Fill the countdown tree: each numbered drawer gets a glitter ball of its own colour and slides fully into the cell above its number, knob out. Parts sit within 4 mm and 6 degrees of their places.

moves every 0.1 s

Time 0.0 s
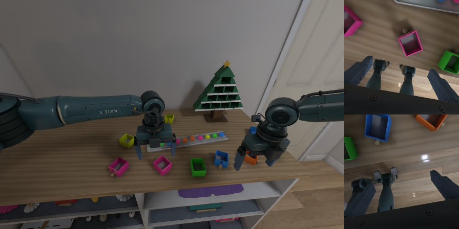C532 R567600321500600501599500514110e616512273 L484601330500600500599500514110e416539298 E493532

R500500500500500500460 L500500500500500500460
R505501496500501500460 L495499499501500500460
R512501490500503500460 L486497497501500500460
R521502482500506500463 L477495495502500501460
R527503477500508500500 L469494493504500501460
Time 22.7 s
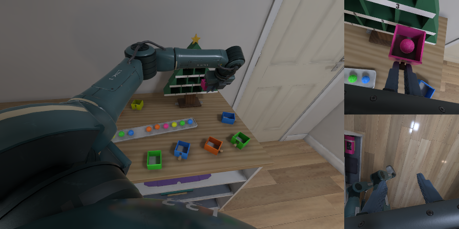C541 R615600203500600500557500418060e589504145 L545586390492585552599500514012e476536345 E541541

L499500501500500500500
hold
hold
hold
L500500502
L500501504
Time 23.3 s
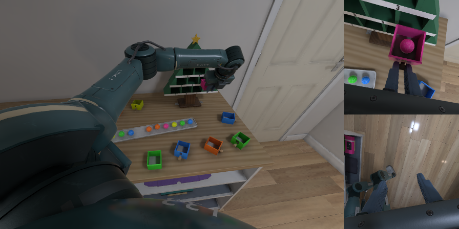C541 R615600203500600500557500418060e589504145 L545586391492585552599500514012e476537345 E541541

L500501506
L500501506
L500501506
L500501505
L500501506
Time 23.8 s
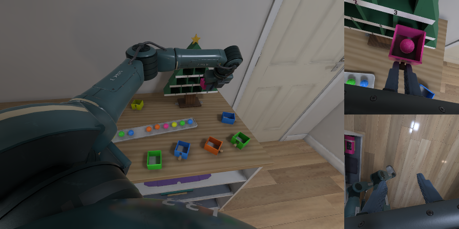C541 R615600203500600500557500418060e589504145 L545587394492585552599500514012e477537345 E541541

L500501506501501500500
L499501506
L499500506
L499500505
L500500504
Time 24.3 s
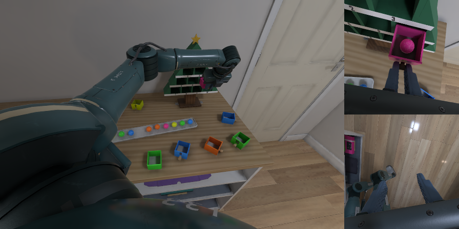C541 R615600203500600500557500418060e589504145 L545587397493585553599500513012e477537345 E541541

L500500503
hold
hold
L500499501
L499499506
L498500513
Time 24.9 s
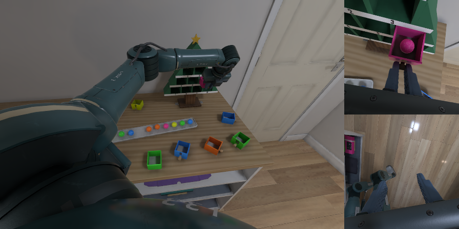C541 R615600203500600500557500418060e589504145 L545587399493584553599500513012e477538345 E541541

L497501520499499499500
L496500524
L496499523
L498500520501500500510
L498500514500500500508
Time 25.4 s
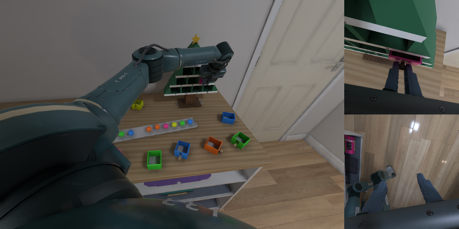C541 R615600203500600500557500418060e589504145 L543587410493585552599500514016e481539344 E541541

L499500509
hold
hold
L499500501
hold
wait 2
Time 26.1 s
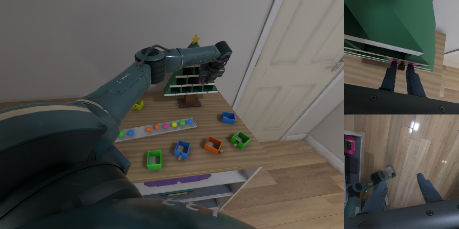C541 R615600203500600500557500418060e589504145 L543587412493585552599500514020e482539344 E541541

L500500494
L500501486500500501500
L494503477498502501500
L485506471496503500500
L468510468492505499500
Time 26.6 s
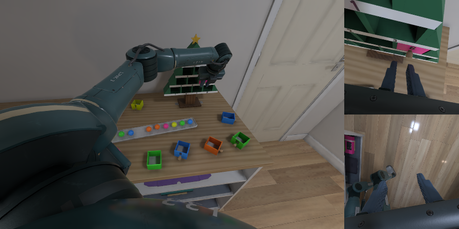C541 R615600203500600500557500418060e589504145 L540588404494586550599501512020e474538346 E541541

L455514468489507499515
L446516467487508499500
L444518465485509500500
L443518465485509500500
L443517466485509501500
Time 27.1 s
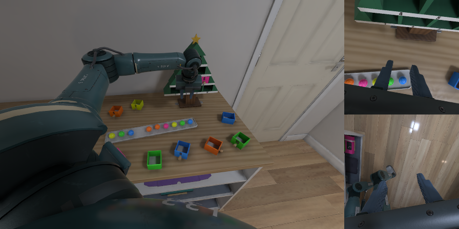C541 R615600203500600500557500418060e589504145 L513596386501595530600500497035e441541346 E541541

L442517465485509502500
L443517465486510502500
L442518465486510502500
L443518466486509503500
L449522469487508503500
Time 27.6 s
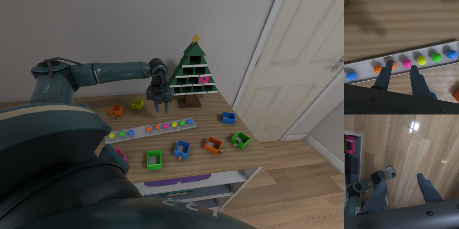C541 R615600203500600500557500418060e589504145 L483605368501600505598500480035e414545333 E541541

L457526474489506503500
L472522483493504502500
L485515490496502501500
L494507496
hold
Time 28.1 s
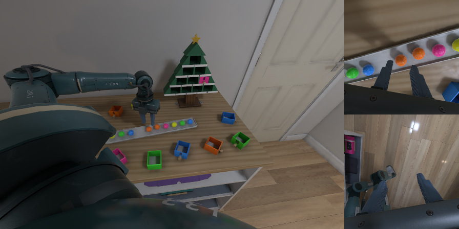C541 R615600203500600500557500418060e589504145 L469615359498600494596500473035e405546326 E541541

hold
L500500500
L500501500
L500508499
L499515499499501500500
L499521498
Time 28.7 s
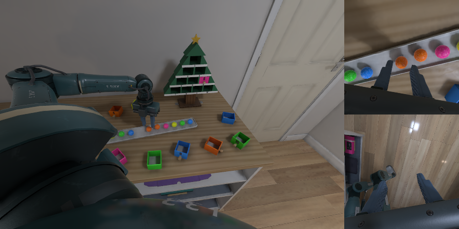C541 R615600203500600500557500418060e589504145 L469619359498600493596500473035e406546327 E541541

L499522498
L500517499
L500510500
L500505500
hold
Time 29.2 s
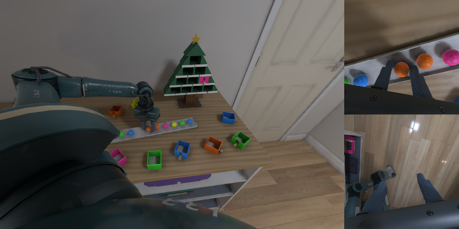C541 R615600203500600500557500418060e589504145 L469626358498600493596500473035e407547328 E541541

hold
L500499500500500500497
hold
L500500500500500500497
hold
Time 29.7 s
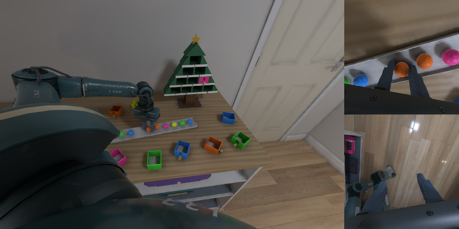C541 R615600203500600500557500418060e589504145 L469625358498600493596500473029e407547328 E541541

L500500500500500500497
hold
L500500500500500500497
hold
L500500500500500500497
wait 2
L500492500
L499484502500498500500
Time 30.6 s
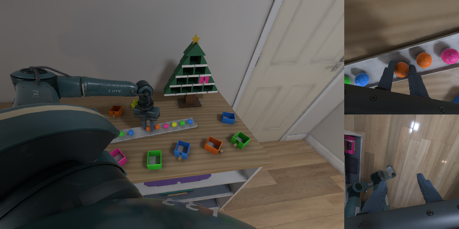C541 R615600203500600500557500418060e589504145 L469623358498600493596500473027e407547327 E541541

L493478506501492500500
L483477512501483500500
L468480522501468500500
L456485530501456500500
L448488535502450501500
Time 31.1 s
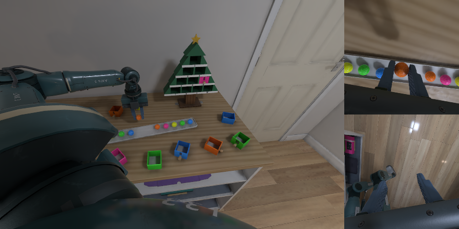C541 R615600203500600500557500418060e589504145 L454613369501600495597500526027e400545321 E541541

L445489536502447501500
L444489537502446501500
Re501500500 L445489536502446501500e497503496
L448490534501449502500
L454493531501455502500
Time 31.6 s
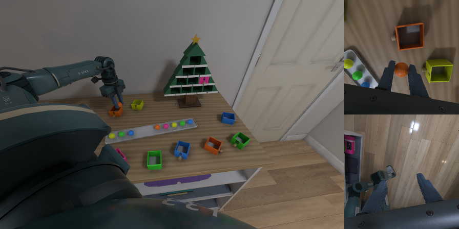C541 R615601203500600500557500418060e589505145 L425608387502600499534500594027e397546317 E541541

L466499522500467502500
L479504514501479502500
L491504507501490501500
hold
hold
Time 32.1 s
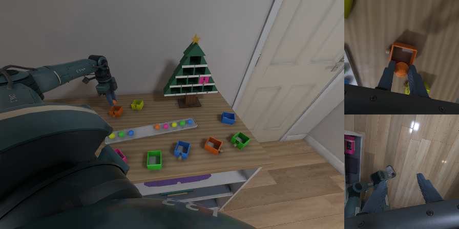C541 R615601203500600500557500418060e589505145 L416608393500600500506500600027e399545320 E541541

hold
L500507501
L499514502
L499522503
L500526502
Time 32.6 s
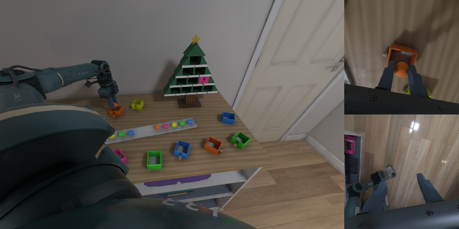C541 R615601203500600500557500418060e589505145 L416615394500600500507500600027e400546321 E541541

L500526501
L500522500
L500516501
L500510500500501500504
hold
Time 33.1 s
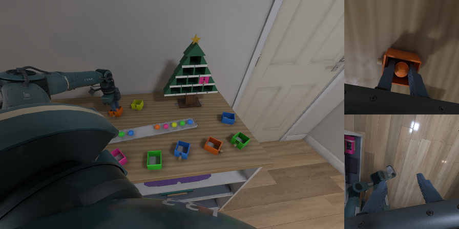C541 R615601203500600500557500418060e589505145 L416625394500600500508500600031e402546323 E541541

L500501500
hold
hold
hold
hold
hold
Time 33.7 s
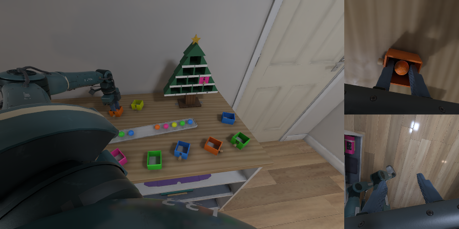C541 R615601203500600500557500418060e589505145 L416625394500600500508500600031e402546323 E541541

L500495500
L500489500
L500482500
L500478500
L500480500
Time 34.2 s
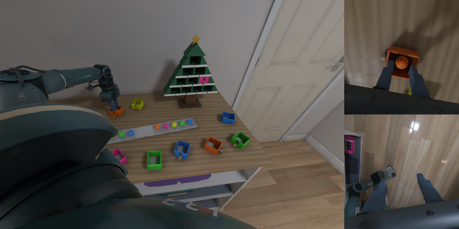C541 R615601203500600500557500418060e589505145 L416618394500600500508500600031e401546322 E541541

L500486499500501501500
L499491498500506503500
L498492495501514505500
L497490490503526509500
L495488485505538513509e483500479
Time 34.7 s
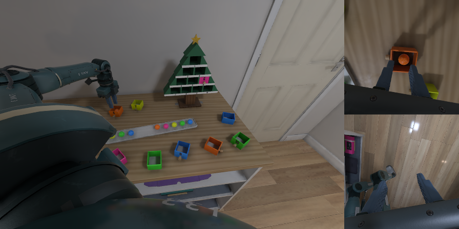C541 R615601203500600500557500418060e589505145 L416612391493600503528499596031e398545318 E541541

L495490482508545514500e478501470
L496494481510548513500e475500462
L497501481513548512500e475498456
L499508482515548510500e477497452
L502512484515545506500e482497453
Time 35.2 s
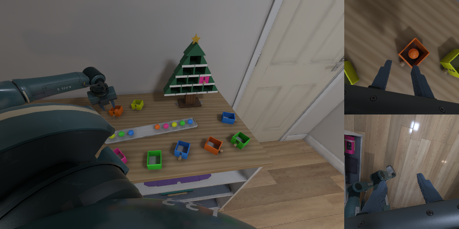C541 R615600203500600500557500418060e589504145 L414610382485592536592500539040e386545297 E541541

L504512488513539503500e487497459
L503510492510529501500e492499470
L502506496507518500500
L501503498503509500500
hold
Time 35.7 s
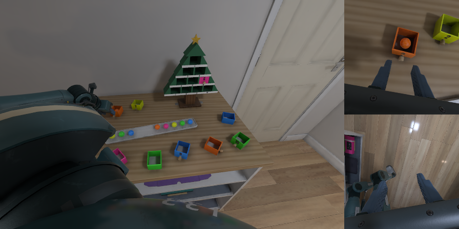C541 R615601203500600500557500418060e589505145 L415614378503585553600500494040e383544284 E541541

hold
hold
L500508505500500500486
L501517510500501500500
L501525513
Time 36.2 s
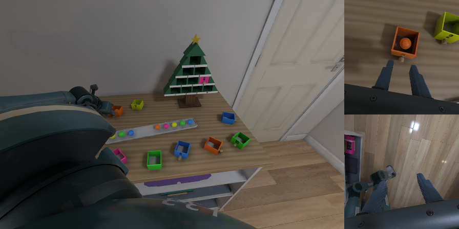C541 R615601203500600500557500418060e589505145 L415618380504585553600500493028e383544287 E541541

Re500500499 L501526513e505507520
L500519509
L500510505
hold
hold
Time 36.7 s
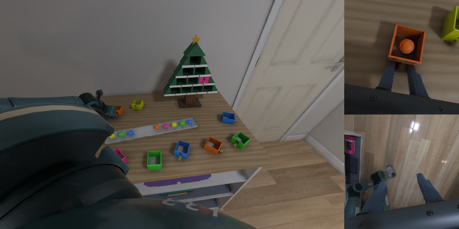C541 R615601203500600500557500418060e589505145 L415626384504585553600500493026e385546293 E541541

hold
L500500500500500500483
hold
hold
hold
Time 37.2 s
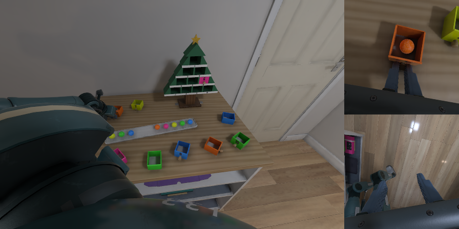C541 R615601203500600500557500418060e589505145 L415626384504585553600500493012e385546293 E541541

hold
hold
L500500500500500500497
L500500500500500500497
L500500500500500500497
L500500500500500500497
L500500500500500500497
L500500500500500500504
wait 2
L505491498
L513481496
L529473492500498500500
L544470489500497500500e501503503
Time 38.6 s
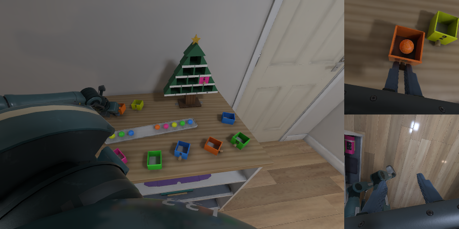C541 R615601203500600500557500418060e589505145 L424618381503585553600500494013e385545292 E541541

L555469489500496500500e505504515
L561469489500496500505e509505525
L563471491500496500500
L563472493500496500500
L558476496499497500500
